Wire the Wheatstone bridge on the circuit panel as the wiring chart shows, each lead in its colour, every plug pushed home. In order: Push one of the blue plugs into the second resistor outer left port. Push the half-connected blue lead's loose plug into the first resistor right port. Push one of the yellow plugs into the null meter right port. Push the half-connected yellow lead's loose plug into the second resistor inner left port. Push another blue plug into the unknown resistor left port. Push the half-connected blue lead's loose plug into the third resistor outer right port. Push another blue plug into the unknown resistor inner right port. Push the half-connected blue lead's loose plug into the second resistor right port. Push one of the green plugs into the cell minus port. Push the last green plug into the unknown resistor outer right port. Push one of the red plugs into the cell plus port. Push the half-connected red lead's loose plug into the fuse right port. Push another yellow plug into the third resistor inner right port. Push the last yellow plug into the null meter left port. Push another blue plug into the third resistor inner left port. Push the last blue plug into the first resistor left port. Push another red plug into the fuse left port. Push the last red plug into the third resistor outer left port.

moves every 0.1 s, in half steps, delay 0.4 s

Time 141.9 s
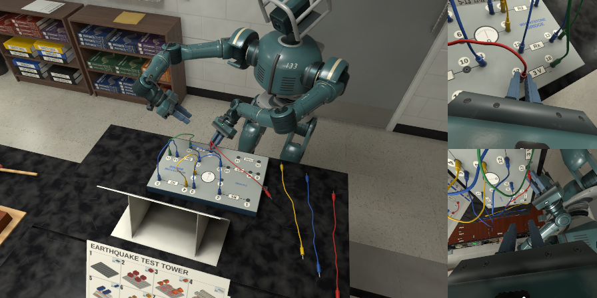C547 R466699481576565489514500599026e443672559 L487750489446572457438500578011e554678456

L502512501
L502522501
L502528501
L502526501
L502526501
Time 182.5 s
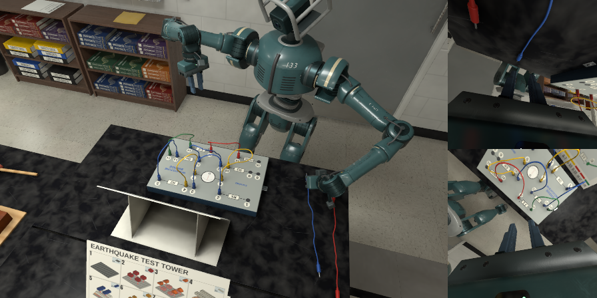C547 R474677499510599488422500437026e445650571 L595750445499570572400500499025e654684443

L500504503
L496520522506506499500
L492538541513512500500e472520487
L490542547516514499500
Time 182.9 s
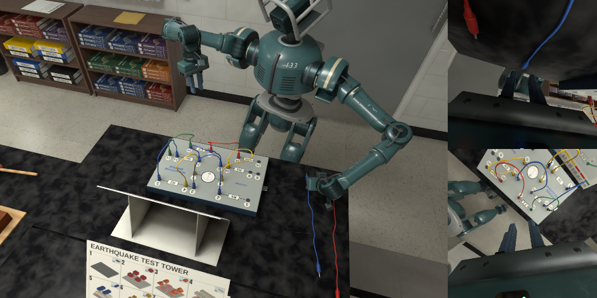C547 R474677499510599488422500437026e445650571 L597754447501569572400500501025e654685443

L493536540511512498500
L497528528506506499500
L500524517
L500514507
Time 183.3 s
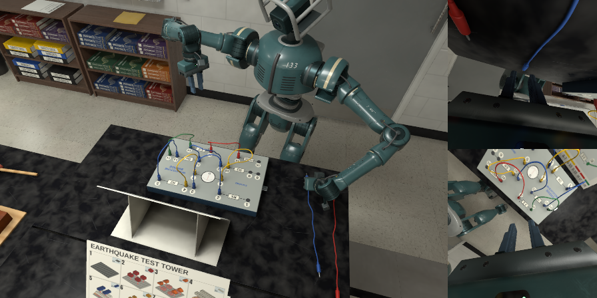C547 R474677499509599488422500437026e445650571 L596760452505565576400500507025e650688441

hold
hold
L500504500500500500475
hold
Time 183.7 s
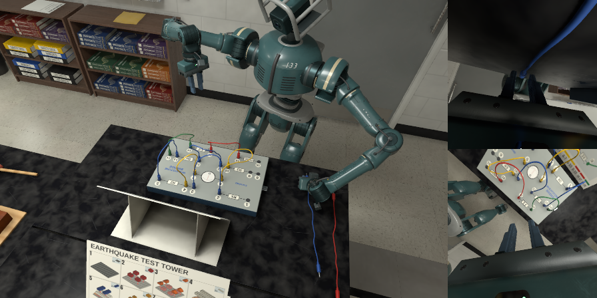C547 R474677499509599488422500437026e445650571 L595765458508562578401500511025e648691441

hold
hold
hold
hold
hold
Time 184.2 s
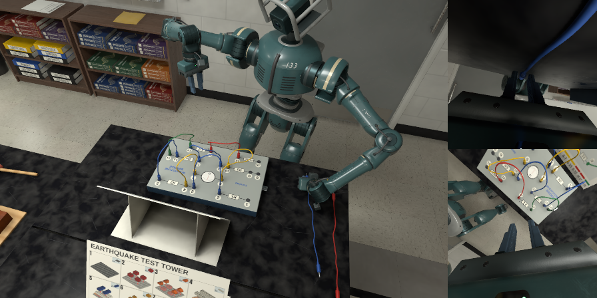C547 R474677499509599488422500437026e445650571 L595765457508561578401500511013e647691440

hold
L496472502
L489442502497504500500
L464434501482520504500
L444446501465536507500
L434462501455546514500
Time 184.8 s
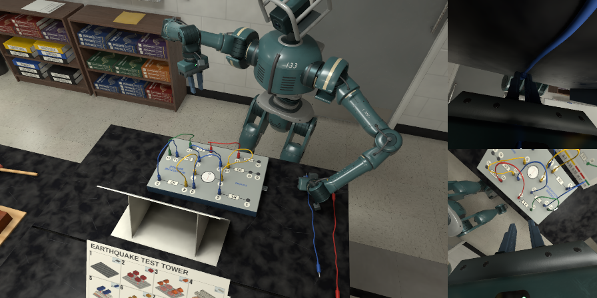C547 R474677499510599488422500437026e445650571 L595765458508562578401500511011e648690441

L434476501451552519500
L434484501452552524500e444486475
L432484501454552528500
L433484503459552532500
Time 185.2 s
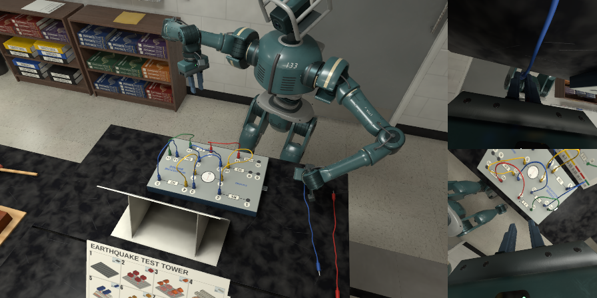C547 R474677499509599488422500437026e445650571 L587753458519575564404500528011e644686437

L434484501463552537500
L434484501465552541500
L433484503468552543500
L433484503474552545500
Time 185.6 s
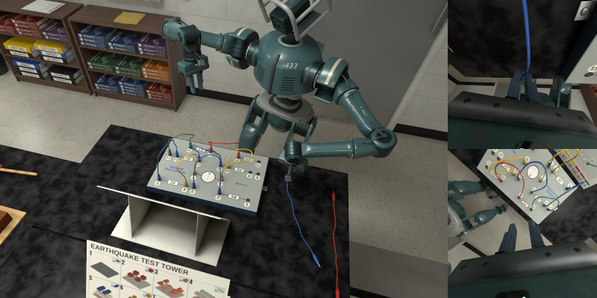C547 R474677499510599488422500437026e445650571 L573749458521594526422500562011e633684433

L434484501479554549500
L434484501483554550500
L434484501488552553500
L433484503492550554500
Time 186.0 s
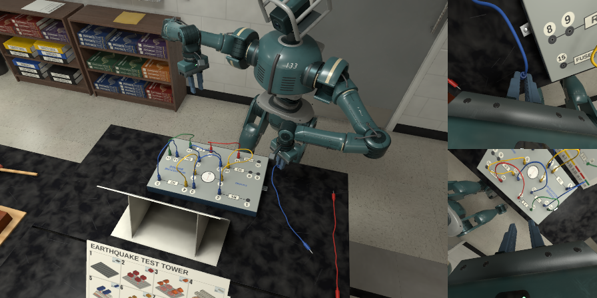C547 R474677499509599488422500437026e445650571 L558746458496600498451500587011e630684432

L434488501497548550500
L438504499500536537500
L448520499502520521500
L467532501501508508500e476514495
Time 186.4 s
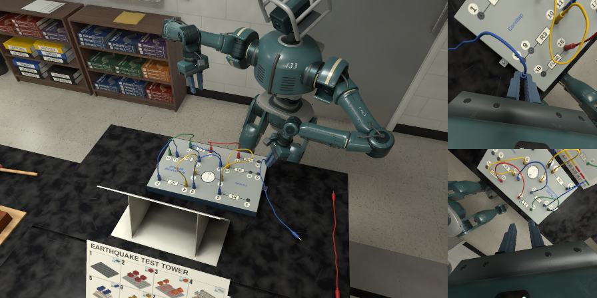C547 R474677499510599488422500437026e445650571 L544742458459591495488500599011e637685435

L486534499500502503500
L498522499
hold
hold
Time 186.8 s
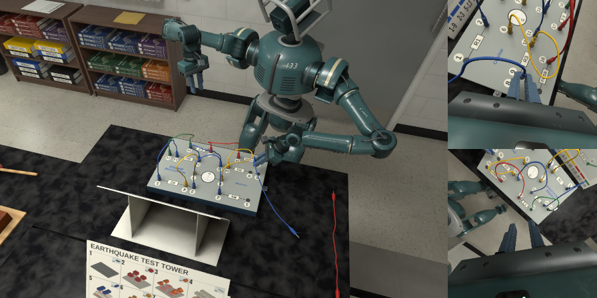C547 R474677499510599488422500437026e445650571 L532744459440580507511500599011e636688435

L500500500
hold
L498504499
L498508499
